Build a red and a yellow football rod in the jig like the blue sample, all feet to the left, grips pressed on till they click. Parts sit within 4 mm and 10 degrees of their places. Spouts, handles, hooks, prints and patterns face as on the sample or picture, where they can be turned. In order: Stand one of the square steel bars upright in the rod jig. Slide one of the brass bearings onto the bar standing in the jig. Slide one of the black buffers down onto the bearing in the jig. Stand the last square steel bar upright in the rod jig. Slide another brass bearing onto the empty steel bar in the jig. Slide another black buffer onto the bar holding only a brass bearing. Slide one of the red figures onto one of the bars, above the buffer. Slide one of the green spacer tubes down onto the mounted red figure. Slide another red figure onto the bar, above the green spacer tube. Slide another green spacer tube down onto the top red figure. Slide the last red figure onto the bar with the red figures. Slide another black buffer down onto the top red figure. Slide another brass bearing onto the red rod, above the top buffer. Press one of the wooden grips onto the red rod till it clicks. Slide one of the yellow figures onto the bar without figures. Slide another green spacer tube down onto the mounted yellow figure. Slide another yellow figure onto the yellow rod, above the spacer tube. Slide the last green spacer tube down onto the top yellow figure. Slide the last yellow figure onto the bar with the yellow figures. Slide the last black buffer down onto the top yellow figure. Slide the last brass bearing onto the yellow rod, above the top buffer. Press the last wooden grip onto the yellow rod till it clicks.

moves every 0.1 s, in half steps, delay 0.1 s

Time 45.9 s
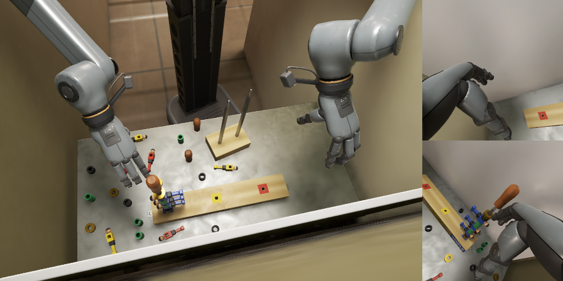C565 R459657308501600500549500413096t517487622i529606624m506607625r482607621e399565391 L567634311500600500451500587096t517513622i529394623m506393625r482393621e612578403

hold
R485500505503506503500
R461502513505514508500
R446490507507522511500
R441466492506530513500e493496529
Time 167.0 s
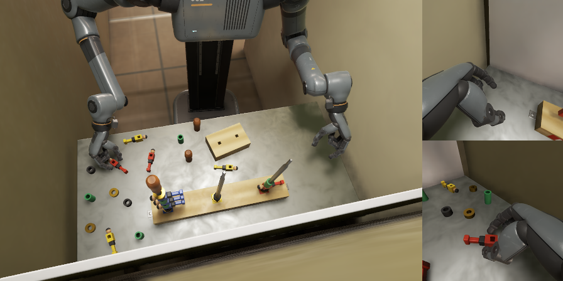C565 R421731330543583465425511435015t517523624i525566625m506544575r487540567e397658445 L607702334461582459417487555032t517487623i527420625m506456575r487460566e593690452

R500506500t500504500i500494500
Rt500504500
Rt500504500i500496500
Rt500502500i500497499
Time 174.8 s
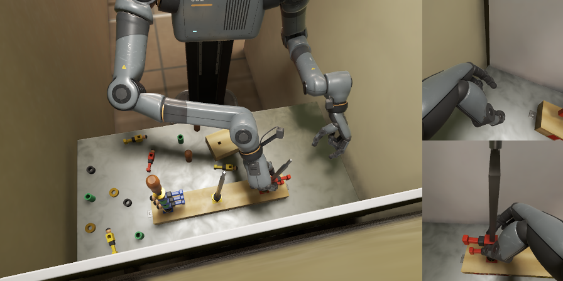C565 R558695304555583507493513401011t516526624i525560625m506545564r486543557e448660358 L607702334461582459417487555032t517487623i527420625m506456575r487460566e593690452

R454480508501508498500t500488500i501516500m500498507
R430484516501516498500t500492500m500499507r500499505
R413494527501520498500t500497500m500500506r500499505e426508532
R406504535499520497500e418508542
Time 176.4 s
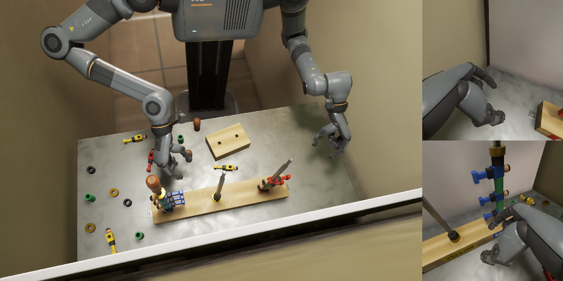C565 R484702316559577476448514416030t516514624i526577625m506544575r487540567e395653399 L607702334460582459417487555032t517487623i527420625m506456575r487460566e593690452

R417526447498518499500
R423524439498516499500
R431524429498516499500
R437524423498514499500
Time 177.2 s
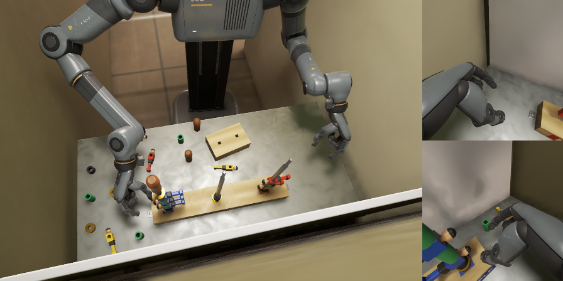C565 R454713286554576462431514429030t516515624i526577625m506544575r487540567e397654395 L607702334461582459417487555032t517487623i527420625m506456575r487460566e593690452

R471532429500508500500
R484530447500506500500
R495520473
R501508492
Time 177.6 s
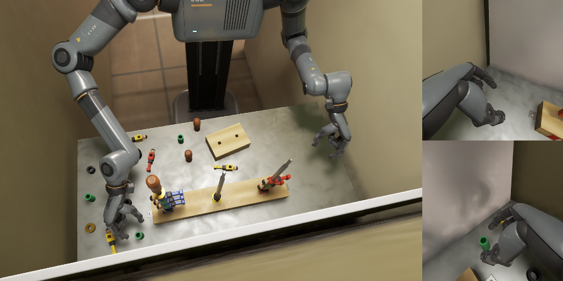C565 R447720270551576459427514434030t516515624i526578625m506544575r487540567e405660387 L607702334461582459417487555032t517487623i527420625m506456575r487460566e593690452

R500500500499500502500
hold
R502502501t501503500i500497500
R508514495t500505500i499495500e510504491
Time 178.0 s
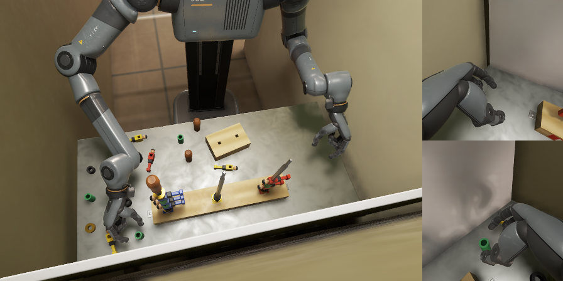C565 R447721269551576459426514434030t516515624i526578625m506544575r487540567e406660386 L607702334461582459417487555032t517487623i527420625m506456575r487460566e593690452

R513528488t500505500i499495500e521514484
R513532488t500505500i499494500e522518487
R509532493t500504500i499494500
R503522497t500504500i499494500
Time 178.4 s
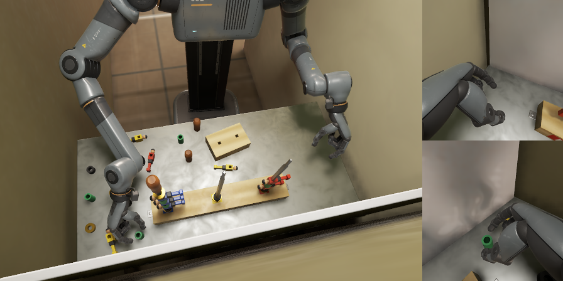C565 R449726267551576459426514434022t517519624i526572625m506544575r487540567e409663384 L607702334461582459417487555032t517487623i527420625m506456575r487460566e593690452

R500514500t500504500i499494500
R500508500t500505500i499494500
R502504501t500505500i499494500
Rt500505500i499494500
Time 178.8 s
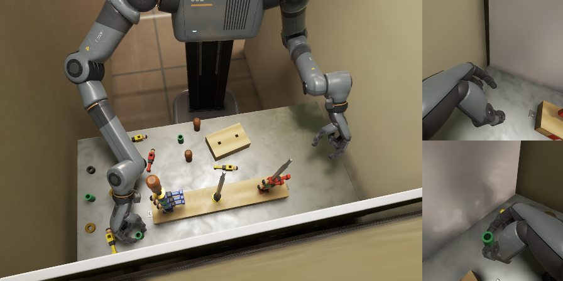C565 R449729267551576459426514434013t517524624i525564625m506544575r487540567e411665383 L607702334461582459417487555032t517487623i527420625m506456575r487460566e593690452

R500500500t500505500i499493500
Rt501503499i500495498
Rt501509498i499490496m500500498r500500498
Rt502515495i499485493m500500497r500500497
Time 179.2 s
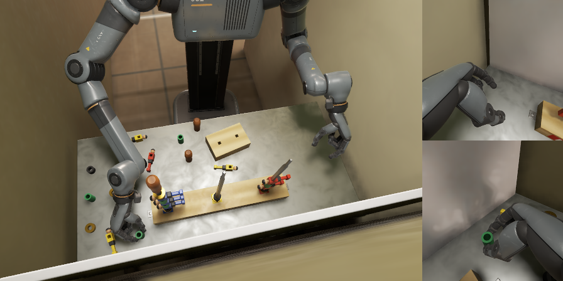C565 R450730267551576459426513434009t516527624i525560626m506544575r487540567e411665383 L607702334461582459417487555032t517487623i527420625m506456575r487460566e593690452

R500496500t502517495
R500488500t503517495i499484494m500500497r500500497
R500476500m500500497r500500497
R501462498m500500497
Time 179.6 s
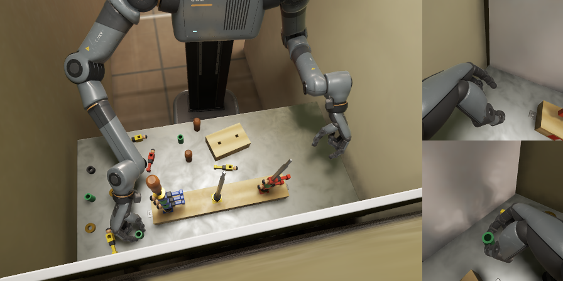C565 R450729267551576459426514434007t515528623i525559625m506544572r487540563e411665383 L607702334461582459417487555032t517487623i527420625m506456575r487460566e593690452

R502446494500494500500m500500497r500500497
R505432491500486500500e474454490
R511416487501484498500m500500497r500501497e473444487
R516400485499486497500e475440486
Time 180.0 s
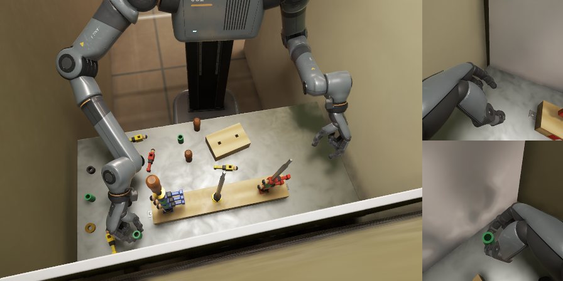C565 R450718266552576461429513430007t515528623i525559625m506544568r487540560e407659382 L607702334461582459417487555032t517487623i527420625m506456575r487460566e593690452

R520394486499488497500t505516496m500500497r500501498e480442486
R522396487499488497500e484444485
R525396486499488497500
R528396489499488497500m500501499r500501499
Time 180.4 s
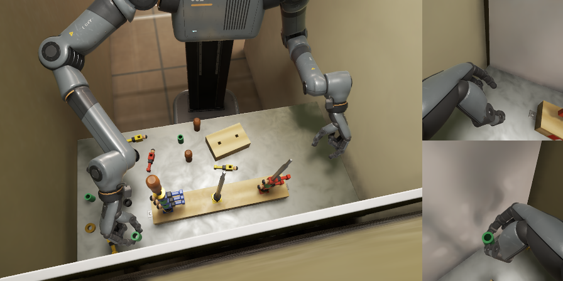C565 R455696263557574466437514424007t515528623i525559625m506544565r487541557e402646379 L607702334461582459417487555032t517487623i527420625m506456575r487460566e593690452

R533396491499488497500
R535396492499490497500
R540400496499490497500e503458482
R545402500499488497500e505458481
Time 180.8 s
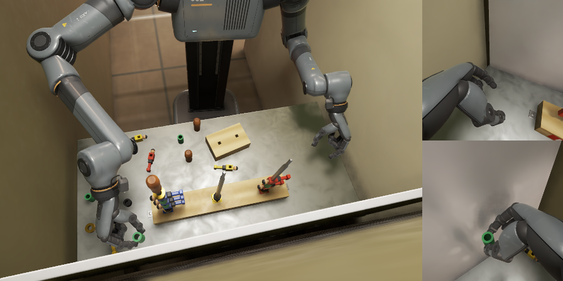C565 R462674262561573470444514419007t516528623i525560625m506545564r486542557e402637376 L607702334461582459417487555032t517487623i527420625m506456575r487460566e593690452

R554408505499486497500
R560414510499486497500
R573424517501486498500
R581434524501486498500
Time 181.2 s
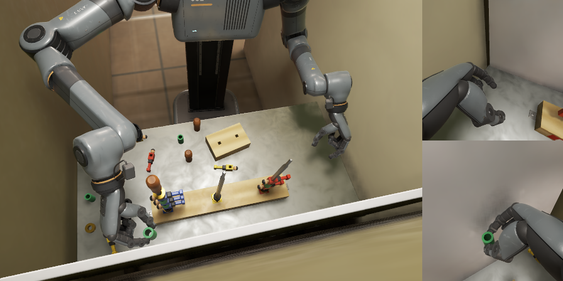C565 R473654263565572476452514413007t516528623i525560625m506545564r486542557e403630372 L607702334461582459417487555032t517487623i527420625m506456575r487460566e593690452

R587450531500486500500
R590462539500484500500e523490474
R594474544500484500500e521494478
R594486546500486500500e527498474
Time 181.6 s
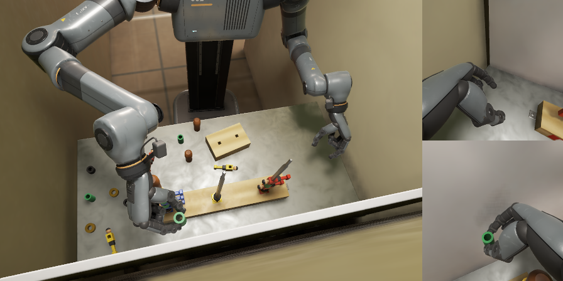C565 R492642270568572483462515409007t516528623i525560625m506545564r486542557e408628366 L607702334461582459417487555032t517487623i527420625m506456575r487460566e593690452

R596494547500486500500
R595502549500484500500
R593506553500484500500
R592508552501484503500
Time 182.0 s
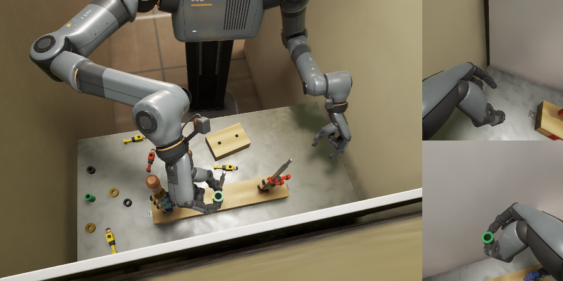C565 R512641281569572491472514405007t516528623i525560625m506545564r486542557e414629361 L607702334461582459417487555032t517487623i527420625m506456575r487460566e593690452

R593510554501482503500e540504473
R593508554501480503500e542500473
R591500554500476504500e547498473
R587490552498474506500e551494472
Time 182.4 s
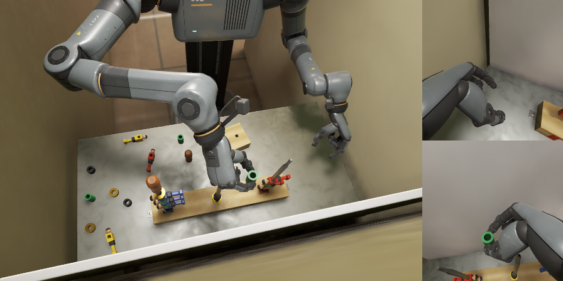C565 R532643293568573500484515402007t516528623i525560625m506545564r486542557e423630355 L607702334461582459417487555032t517487623i527420625m506456575r487460566e593690452

R572486540498474506500e545488477
R555486525500478504500
R528492511501488503500t506516496
R507496503
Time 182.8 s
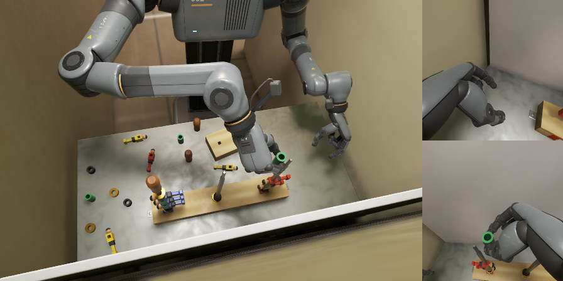C565 R547640302564576512502514401007t516528623i525560625m506545564r486542557e433628350 L607702334461582459417487555032t517487623i527420625m506456575r487460566e593690452

hold
hold
hold
hold
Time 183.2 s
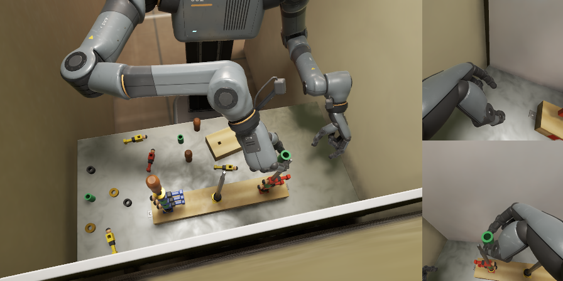C565 R548640303563576513503514401008t518528623i525560625m506545564r486542557e434628350 L607702334461582459417487555032t517487623i527420625m506456575r487460566e593690452

R524502505
R544504508
R540504507
R523506502
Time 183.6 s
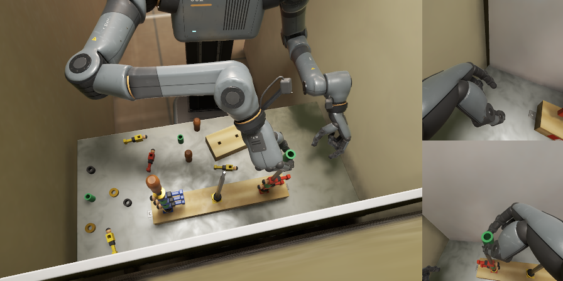C565 R553640304564576513503514401008t518528623i525560625m506545564r486542557e438628349 L606702334461582459417487555032t517487623i527420625m506456575r487460566e593690452

R506512502t503516495
R497518501
R498528499
R500538500
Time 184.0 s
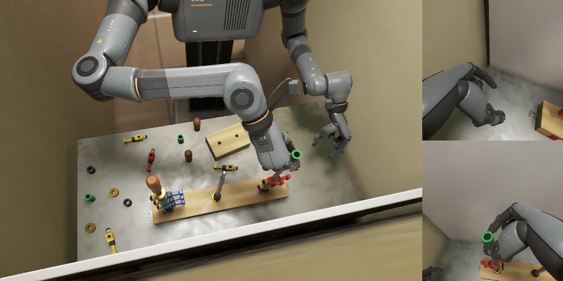C565 R556643304563576513503514401008t517528623i525560625m506545564r486542557e440629348 L607702334461582459417487555032t517487623i527420625m506456575r487460566e593690452

R502558501e493524506
R500574500e493532508
R498580499e494540511
R498582499e496542511
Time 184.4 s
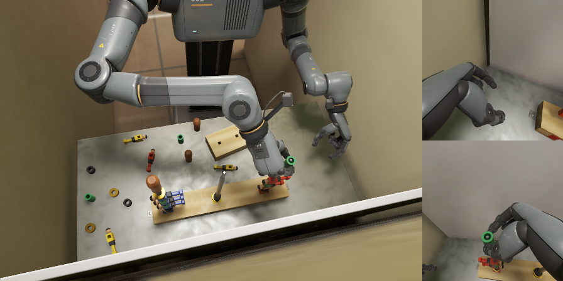C565 R556655304563576513503514401008t517528623i525560625m506545564r486542557e439635349 L607702334460582459417487555032t517487623i527420625m506456575r487460566e593690452

R500584500e498540512
R500582500e499540513
R500580500e501540513
R499578502e503540514
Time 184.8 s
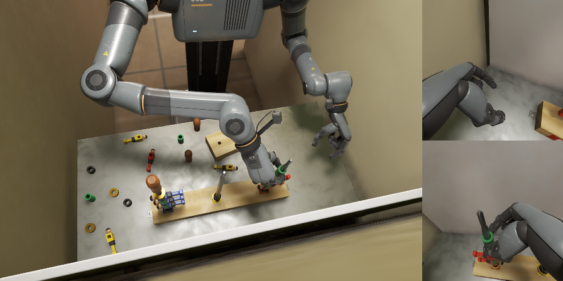C565 R556673304564576513503514401008t517528623i525560625m506545564r486542557e438643352 L607702334461582459417487555032t517487623i527420625m506456575r487460566e593690452

R499560502e502530511
R498536499
R500516500
hold
